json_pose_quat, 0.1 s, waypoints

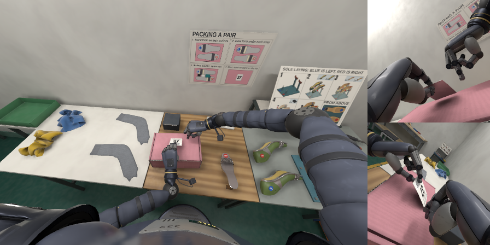R 518 20 160, -4 37 -93, -10 92 37, 0, tips 21 44 80, 17 47 124, 6 44 75, -10 40 66, -22 38 60. L 457 88 168, 91 5 -40, -39 -16 -91, 0, tips 15 -41 123, 17 -52 124, 7 -45 63, -10 -43 56, -22 -42 51. Base. Head 6 50. Camera 127 8 768, 63 6 -77, 10 -100 0
{"right": {"position": [0.518, 0.020, 0.160], "rotation": [0.009, 0.054, -0.980, -0.190], "gripper": 0.000, "thumb": [0.021, 0.044, 0.080], "index": [0.017, 0.047, 0.124], "middle": [0.006, 0.044, 0.075], "ring": [-0.010, 0.040, 0.066], "little": [-0.022, 0.038, 0.060]}, "left": {"position": [0.457, 0.088, 0.168], "rotation": [0.370, -0.645, 0.534, -0.403], "gripper": 0.000, "thumb": [0.015, -0.041, 0.123], "index": [0.017, -0.052, 0.124], "middle": [0.007, -0.045, 0.063], "ring": [-0.010, -0.043, 0.056], "little": [-0.022, -0.042, 0.051]}, "base": [0.000, 0.000, 0.000], "head": [0.099, 0.879]}

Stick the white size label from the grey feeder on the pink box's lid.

{"right": {"position": [0.517, 0.037, 0.160], "thumb": [0.021, 0.045, 0.080], "index": [0.017, 0.048, 0.125], "little": [-0.022, 0.038, 0.059]}, "left": {"position": [0.456, 0.088, 0.160], "rotation": [0.369, -0.645, 0.535, -0.402], "thumb": [0.017, -0.047, 0.121], "index": [0.018, -0.047, 0.123], "middle": [0.007, -0.045, 0.064], "ring": [-0.010, -0.044, 0.056], "little": [-0.021, -0.041, 0.052]}, "base": [0.000, 0.000, -0.001], "head": [0.097, 0.879]}
